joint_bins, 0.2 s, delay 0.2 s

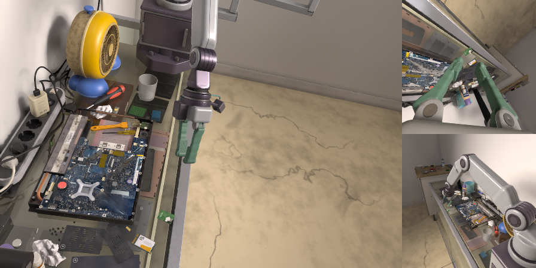R joints -12 59 76 -16 17 -91, 601 114 141, 48 2 -87, 77 45 44, 26. Camera 1096 66 708, -70 10 -70, -6 98 20

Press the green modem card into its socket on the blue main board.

131 141 113 144 122 82 68
